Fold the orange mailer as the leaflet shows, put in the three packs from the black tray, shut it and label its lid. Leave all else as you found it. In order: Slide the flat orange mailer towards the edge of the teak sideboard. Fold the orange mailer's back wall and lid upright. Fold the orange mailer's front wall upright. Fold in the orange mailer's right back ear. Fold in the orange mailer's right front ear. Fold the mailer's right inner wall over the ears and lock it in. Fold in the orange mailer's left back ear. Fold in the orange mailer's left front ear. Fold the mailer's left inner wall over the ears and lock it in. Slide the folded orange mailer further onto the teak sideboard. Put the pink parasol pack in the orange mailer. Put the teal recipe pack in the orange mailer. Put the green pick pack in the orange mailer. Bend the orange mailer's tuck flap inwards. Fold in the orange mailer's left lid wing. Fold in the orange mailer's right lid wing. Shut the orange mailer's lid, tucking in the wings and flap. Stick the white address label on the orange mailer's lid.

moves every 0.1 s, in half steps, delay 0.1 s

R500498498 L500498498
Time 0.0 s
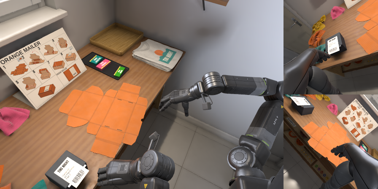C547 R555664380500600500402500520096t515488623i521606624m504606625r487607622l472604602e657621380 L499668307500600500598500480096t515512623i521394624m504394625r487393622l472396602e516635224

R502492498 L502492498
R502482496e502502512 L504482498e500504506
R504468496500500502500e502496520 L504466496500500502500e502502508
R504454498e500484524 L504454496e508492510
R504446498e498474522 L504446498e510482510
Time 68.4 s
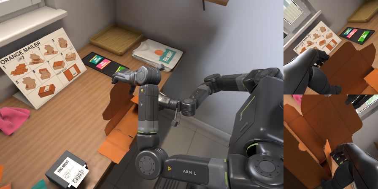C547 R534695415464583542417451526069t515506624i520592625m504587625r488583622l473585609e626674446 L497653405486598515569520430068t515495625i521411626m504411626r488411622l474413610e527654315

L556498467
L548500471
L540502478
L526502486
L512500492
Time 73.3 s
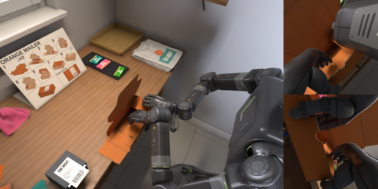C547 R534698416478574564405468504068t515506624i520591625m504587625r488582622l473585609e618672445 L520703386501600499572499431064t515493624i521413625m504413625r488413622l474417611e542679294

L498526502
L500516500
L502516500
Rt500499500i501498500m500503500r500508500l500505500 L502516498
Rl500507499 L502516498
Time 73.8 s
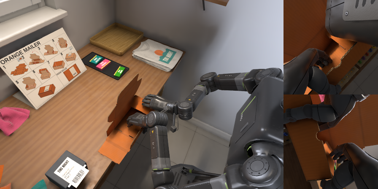C547 R534698416478574564405468504068t515506624i520591625m504587625r488582622l473585609e618672445 L518710387500600501572501431064t515493624i521414625m504414625r488413622l474417611e544681293

Rt500498500
Rt500498500 Lm500498501
Rl500501500
Ri501497500 Lt499500500
Lm501497501
Ri501496500 L498500500500500500500i501499500
Ri501496501
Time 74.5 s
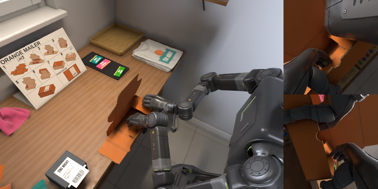C547 R534698416478574564405468504071t515504624i520591625m504589625r488590622l472592608e618672445 L518710387499600502572502431064t515493624i521414625m504415625r488413622l474417611e544681293

L498500502m500497501
Ri501496501 Lm500499501
hold
L500504500498500498500i499500500
R500502504 L500512500496500496500t501499500
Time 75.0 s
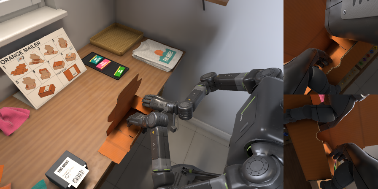C547 R534698416478574564405468504071t515504624i521590626m504589625r488590622l472592608e618672445 L518710387498600502572503431065t514493624i522413625m504413626r488413622l474417611e544681293

R500504506i501496500 L500518500494500494500
L502518500
hold
Lm499497501
L502518498i501500500
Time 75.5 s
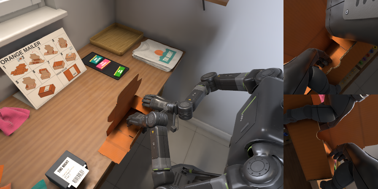C547 R534698416477574564405468504071t515504624i522590625m504589625r488590622l472592608e619672445 L518710388499600502572502431064t515493624i521413625m504414625r488413622l474417611e544681293

Rt500502500m500499500r500499500l500497501
R498502508496490496500t500508500i500493500m500493500r500494500l500491501 Lm500497502
R498500512490478492500t500513500i499488500m500488500r500488500l500486501
R500500516486468488500t500501500i500488500m500488500r500488500l500488500
R500500516486464488500i500488500m500488500r500488500l500490500 Lm500496502
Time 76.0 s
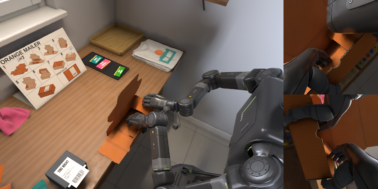C547 R534698417474577558405470496059t514510624i521586625m504583625r488581622l472580609e621670448 L518710388498600502572502431064t515493624i521413625m504414625r488413622l474417611e544681293

R500504516484464488500i500488500m500488500r500489500l500496500
R498506516484466486500t500498500i500488500m500488500r500495500l500496500
R498508516484466486500t500505500i500500499m501498499r500502500l500502500 Li501501501
R496510516486464486500t500509500i500501500m501499499 Lt500501500
R494512516484464486500i500502500m501500499r500502500e518444534 Lm499496503
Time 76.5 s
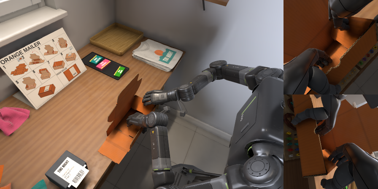C547 R533698419465585539408476470051t515510624i521576625m503577625r488572622l472574610e630659459 L518710388498600502572502431064t515493624i521413626m504414625r488413622l474417611e544681293

R492510516484464486500 Lm499495502
R490510516484466486500
R490512514484466486500
R488512512486466486500 Lt500499500
R488512512486468488500 Li500501499
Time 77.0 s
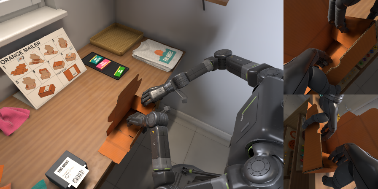C547 R532699420465592516419479445046t515516624i521576625m504577625r488574622l472575609e632646467 L518710388498600502572503431065t515493624i521413626m504414625r488413622l474417611e544681293

R488512514488472488500r500499500
R488510514488476488500e470460502 Lm500494502
R486510512490476490500e478490496 Li500499500
R484510510490474490500
R484510508488470488500t500506499i500495499m500494500l500499500
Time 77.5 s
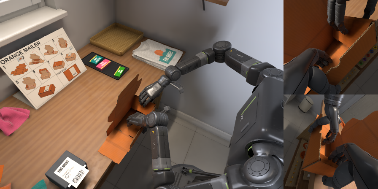C547 R529700421470595499433478429045t515516624i521576625m504577625r488574622l472575609e626635468 L518710388498600502572502431064t515493624i521414625m504414625r488413622l474417611e544681293

R482512506486466488500l500495500
R482512504484464488500m500494500
R484510500494472486500r500499500
R488508494512486484500i500498500r500499500 Lm501493502
R492508492528498482500t500503500i500496500m500496500r500499500l500497500
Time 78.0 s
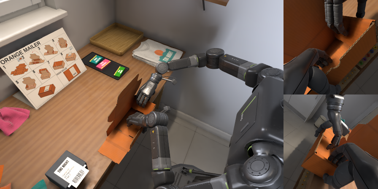C547 R526702421483597484451478416035t515522623i521572625m504571625r488573622l472571609e618643463 L518710388498600502572502431064t515493624i521414625m504414625r488413622l474417611e544681293

R494508492534502480500r500499500e456448493
R494508496534504480500t500503500i500497500m500497500r500499500l500497500e452448489
R494508496532504480500t500503500i500497500m500497500r500499500l500497500e452454483 Lm500492502
R494508496532502482500m500497500r500499500 Li499500500
R494506496530502482500t500503500i500498500m500497500l500498500
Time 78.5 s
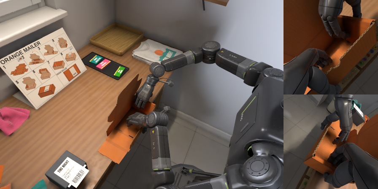C547 R526704421499599512448510415027t515525623i521567625m504567625r488571622l472566610e607632460 L518710388498600501572502431064t515493624i521413625m504414625r488413622l474417611e544681293

R496506498522502488500t500504499i500498500m500497500r500499500l500498500
Rt500506499i500497500m500497500r500499500l500498500
Rt501508499i500496500m500497500r500498500l500498500 Lt499500500
Rt501508499m500497500 Lm500491503
Rt501510498i500495499m500495499r500498500l500498500
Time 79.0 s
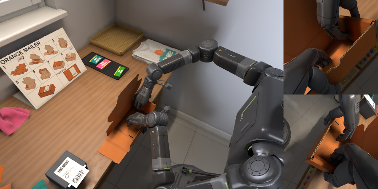C547 R526704421506597524449524418023t515527624i521564625m504565625r488569622l472563610e601628457 L518710388498600502572502431064t515493624i521413625m504414625r488413622l474417611e544681293

Rt501512497i500494498m500494498l500498500
R500500502t501513496i500494498m500493498r500498499
R502500506t501514496i500494498r500498499l501499500
R502500508t501515496i500493498 Lt501500500m501490502
R502500508t501515496m501492498
R502498508t501516496i499492498m501491497
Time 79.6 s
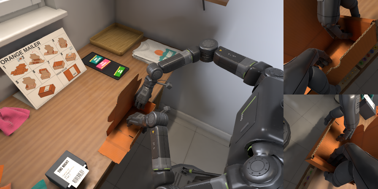C547 R526704421506597524449523417021t515529623i521564625m504565626r488566621l473561610e601628457 L518710388498600502572503431064t515493624i521413625m504414625r488413622l474417611e544681293

R504500510
R504500510t501517495i499489497m500489496r500499500
R504500510498500500500 Lm499490502
Rt501518494i500487496m500488496
hold
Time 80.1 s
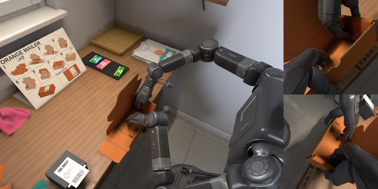C547 R526704422505597522449522417019t515531623i521564625m504566626r488565621l473561610e602628458 L518710388498600502572503431065t515493624i521413625m505412625r488413622l474417611e544681293

R502502506500502500500t502519493i500486495m501487495r500499500 Lm499492502
R502502506498502500500
Rt502522492i499484495m501486495r500498500l500499500
Rt502522492l500497500 Lm499493502
Rt502522491i499485495m500488495r500498500
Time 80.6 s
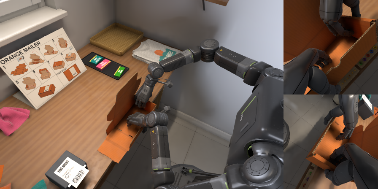C547 R527704423505598521448521417009t516535622i521559624m505560625r488564621l473560610e603629458 L518710388498600502572503431065t515493624i521413625m504412625r488413622l474417611e544681293

Rt502521491i499487495m500490496r500498500l500497500 Lt499500500m499493503
Rt503522491i499487495m500490496r500498500 Ll499497499
Rt503523490i499486495m500489496r500498500l500498500
Rt503525488i499485494m500489495r500498500l500498500 Lm499493502
R498500498t504527488i499484494m501488495r500497499l500498500
Rt504529486i500483493m501487494l500498500 L498500500500500500500m499494502
Rt504530485r500498500l501497499
Rt504531485i500482492m501487494
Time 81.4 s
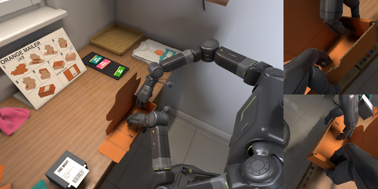C547 R527704423505598521448520417004t515537622i520556624m504557625r488558620l472555610e603629459 L518710388497600502572503431066t515493624i521413625m504411626r488413622l474417611e544681293

Rt504533484m501487494r500498500l500498499 Lm500499500
Rt504534483i496482492r500498499
Rt503535481i495482491m500487493r500498499 L502498498500500500500t501500500m500500499
Lm501501499
Rt504537480i498480490m501486493l501499500 Lm501503499
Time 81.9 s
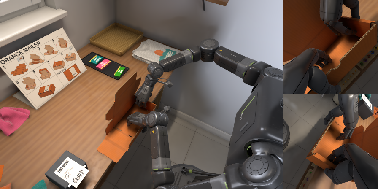C547 R526704423505598521448520417004t516536623i522555625m504556625r488556620l472553609e603628459 L518710388497600503572504431067t515493624i521413625m503409627r488413622l474417611e544681293

Lm500503499
Lt500501500i500499500m500502499r500499500l499494499
R502504500500500502500 Lt500503500i500497500m500499499r500497500l498491497
R502506500498500502500t506536480m503486492r500499500l499499500 Lm500498500
R502508500
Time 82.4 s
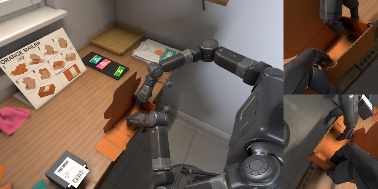C547 R526704423505598521449520417004t514537623i518555624m502556625r488556620l473553609e603629459 L518710388497600502572504431067t515494624i521412625m504412625r488412622l473412609e544681293

L500498500
hold
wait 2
R500510500500500502500
R500510500498500502500 L502494498
R500512500m504486492l499500500 L502476498
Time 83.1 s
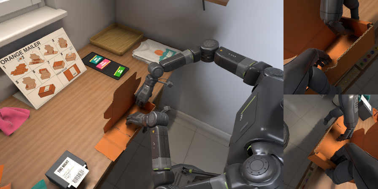C547 R526704423504598520449519416003t514537623i518555624m501555625r487556620l472552609e604629459 L518710388497600502572504431071t515496624i521410625m504410625r488410622l472408608e544681293

R500516500 L502452498
L504424496498496502500
R500514500m499487493 L510406498496490504500
R494512504500494500500t506537479m498488495r501498500l501500500 L522412510492482508500
R486510508500490500500 L532432526490476512500
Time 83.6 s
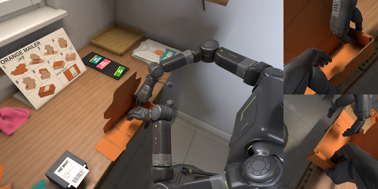C547 R526704423503598519448517416003t515537623i518555624m506555624r488555620l472553609e604630459 L519696388495600501574504433071t515496624i521410625m504410625r488410622l472408608e541678297

R482510512500486498500 L547464547486468516500
R482510514500486498500 L555488565486464518500e525482622
R482510514500486500500 L565500579486468516500e535478624
R482510514502488500500 L565502583490474514500e529462614
R482510512502486500500t505535480i502478489m502487493r500498500 L557506581494484508500e519450598
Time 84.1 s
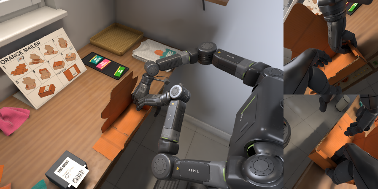C547 R522704425501598518458516411003t515538622i518556624m503555625r488554620l473553609e601632456 L530687400484598489588509454071t515496624i521410625m504410625r488410622l472408608e545673323

R484510510502486500500 L537510574496490506500e509446578
R488510506 L517516556e505456552
L504520540500498500500e500468532
L500514520e498484514
hold
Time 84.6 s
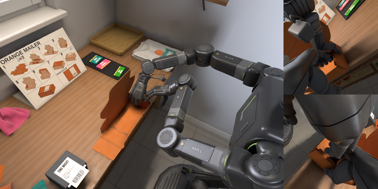C547 R518704427499598518465517408003t517538622i520556625m507555625r488553620l473553609e597633453 L539690416480597483591512461071t515496624i521410625m504410625r488410622l472408608e548662341

hold
Rt501535481m498488494r500498499
hold
hold
hold
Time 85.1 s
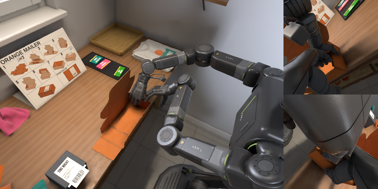C547 R518704427499598518466517408003t517537622i520556625m505555625r488553620l473553609e597633453 L539691418481597483592512462071t515496624i521410625m504410625r488410622l472408608e548662342

Rm502487493 L496500498
hold
hold
Rm498489494
hold
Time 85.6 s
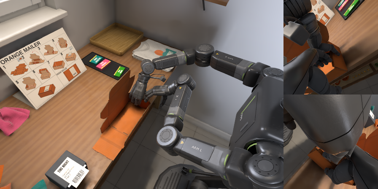C547 R518704427499598518465517408003t518537623i521556624m508555625r488553620l473553609e597633453 L539692418481597483592512462071t515496624i521410625m504410625r488410622l472408608e547662341

hold
R502510500502494498500 L502500494500502500500
R502510500502488498500t500535481m500488494 L502502492500504500500e490496492
R502510500500486498500 L502502492500504500500e488494492
R502510500500488500500
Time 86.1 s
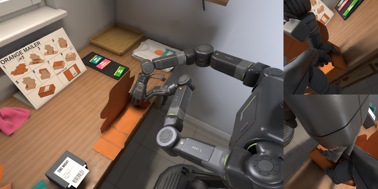C547 R518704427498598518469517406003t517537623i520556625m505554625r488552620l473553609e596633452 L539692417480597484591512460071t515496624i521410625m504410625r488410622l472408608e547662341

R502510500502492500500
hold
hold
Rt497528486i500481491m500491495 L494502490500510500500e480494482
Rt495521491i500485494m500493496r500501501 L490506482500520500500e462486468
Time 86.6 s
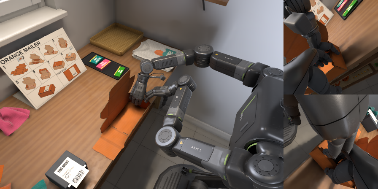C547 R518704427497598518474517405003t517537622i520557625m505554625r488551619l473553609e596633452 L539692417480597484591512460071t515496624i521410625m504410625r488410622l472408608e546661340

Rt494516494i499487495m500494497 L490510484500516500500e466484472
Rt493513495i498489496m500496498r499502501 L498512492e484488488
Rt493512496i499490497 L500516498e492492498
Rt494510496i500492497m500497498 L500518498e494494498
Rt495509497m500497499 L498520496i502501501e494494498
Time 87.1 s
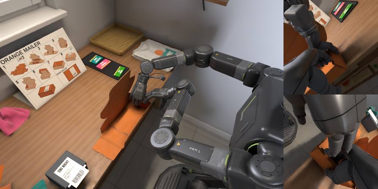C547 R518704427497598518474517405004t516536623i520557625m505554625r488553621l473553609e596633452 L538693415478597487586513451071t515496624i520410625m504410625r488410622l472408608e540658336

Rt496509497i500493497 L496520496498500496500e494494498
Rt496508498i500493498m500498499 L496520496e496498498
Li503501501
L496520496
Ri501494498 Li504501501
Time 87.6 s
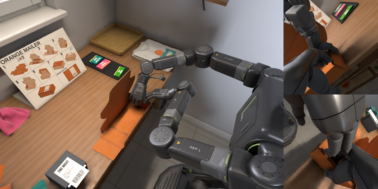C547 R519705427497598519474517405005t515535624i520556625m505554625r487554621l473553609e596634452 L538694415476596489586515451071t515496624i519410625m504410625r488410622l472408608e538655336

Rt497508497
Li504502501
Li505502501
Rt497506498i500496499m500499500
Rt498504499i500497499 L496522498e500498500
Rt498503499i500498499m499500500r500501501 L498524498e500496502
Rt499502499 Li504501500
hold
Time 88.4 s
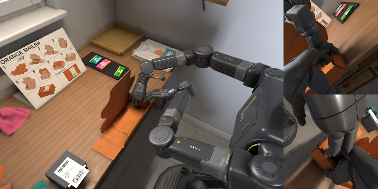C547 R519705427497598519474517405006t515534624i520557625m504554625r487554621l473553609e596634452 L538694415476596489586516452071t515496624i521411626m504410625r488410622l472408608e538654336

Rt499502500i500499500r500499500
Rm501501500 Li504502501
Rt500502500m501500500
Rt501501500
Li501505501
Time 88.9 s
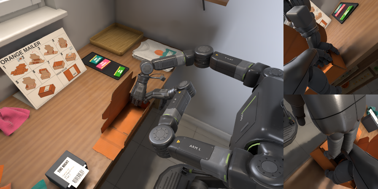C547 R519705427497598519474517405008t514534624i521558625m504555625r487554622l473553609e596634451 L538694415476596489586516451072t515496624i523408625m504410625r488410622l472408608e538654336

Rt501507498i500495498m500498499r500499500 L496516494i501506501
Rt502521492i500488495m500494498r501497499 L496500494i500506501e492482504
Rt504534483i499480491m500491496r501495498 L494482490i500507501e480460504
R500500500500500500500t505538479i499477489m500489495r501495498 L492460480e468442498
R500498498i500477489l500498499 L492448474i498503500e470450490
R500496496t506537479m501489495 L496462478i498498499
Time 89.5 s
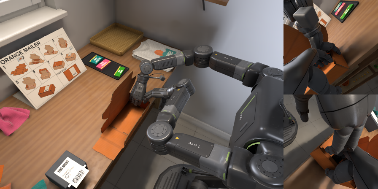C547 R518706427498598518475517405003t515537623i518556624m503554624r488550620l473553609e596634452 L537691414478597487586513451069t515496624i523414626m504410625r488410622l472408608e534648336

R500494496 Li498496499
R500494496500498500500t505538479i499476489
R502494498500496500500
hold
hold
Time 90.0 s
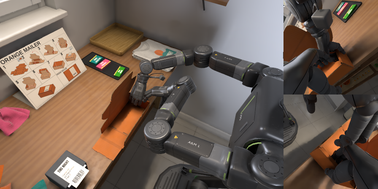C547 R518705427497598518476517404003t516537623i520557625m503553625r488550620l473551608e596634452 L536686411479597486586512451071t515496624i521410625m504410625r488410622l472408608e532644335

R500498498502500500500
hold
hold
L502498498
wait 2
R500498498t504535482i500478490m502490495r500498499 L474496462500502496500
R498498498500500500500t501517494i500490496m501495498r500499500 L445494429498506492500
Rt500499500i501500500m499500500r500501500 L425492407498506490500e445492391
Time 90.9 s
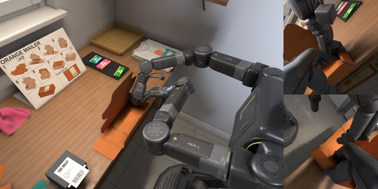C547 R518705427497598518476517404003t516537623i519557625m503553625r488550620l473551608e595634451 L535686410480597486586511450071t515496624i521410625m504410625r488410622l472408608e530644333

Ri501501500m499501500l500501500 L425492407498506490500e453486389
Rt500499500i500502500m500502500r500502500l500502500 L427492409500506490500e461484386
R502494500i500502500m500503500r500503500l500503500 L431494413498508490500
R502474500t500498499i500504500m500504500r500504500l499505500 L431494413498508490500
R500448498t500492500i500510500m500511500r500512500l499514501 L429492413498506490500
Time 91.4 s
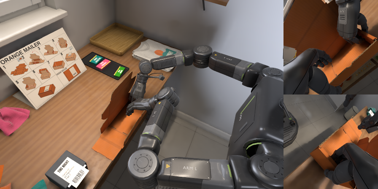C547 R518705427498598518476517404009t516533624i520559625m503555625r488552620l473553608e595634451 L517685387487598486584503445071t515496624i521410625m504410625r488410622l472408608e519641305

R500434496t500487500i501514500m501515500r500517501l499519501e500464508 L429494411498506490500
R500434494t500484501i501516500m501518500r500520501l499517501e498462506 L427496413498506490500
R496442488496508502500t499483500i501517500m501517500r500519501l500517500 L421502425498506488500
R490454480490516504500t499487500m501514500r500514500l501514500 L415510439498502488500
R484470472482526508500r499510500l502509500 L410520461494498488500e502490480
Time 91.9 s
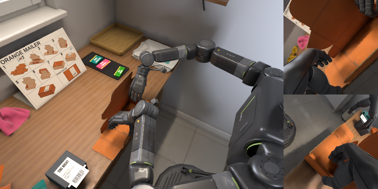C547 R517690425497599516473515405053t515513624i521582626m504580625r488579622l471580610e596626453 L496685364497599484580493440071t515496624i521410625m504410625r488410622l472408608e518638279

R480490466478532510500 L408530481492496488500e496492512
R478520468482528510500l500503500 L406536495492494490500
R476546470490518506500r500501500 L412542499492494490500
R480566476 L436546499494496494500
R484574484498502502500l500501500 L462552498496498496500
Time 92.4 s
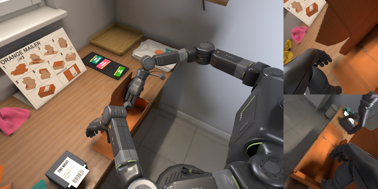C547 R510693417493600504453501412062t515508624i521586625m504585625r487586622l472588609e597630454 L473694360508597478581481444071t515496624i521410625m504410625r488410622l472408608e518637282

R494574492l500499500e486540476 L488556496
R500566496 L502550498
R502542500 L506530500
R504526498l499503499 L504512500
R502512500l500501500
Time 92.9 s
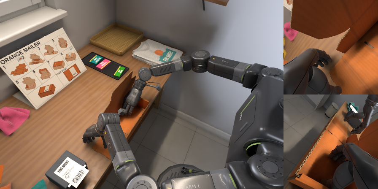C547 R509709415492600504453500412062t515508624i521586625m504585625r487586622l473584611e594640448 L470705359509597477581479445071t515496624i521410625m504410625r488410622l472408608e519642286

R502512500
R502510502
Rl499502499
Rl499502499
hold
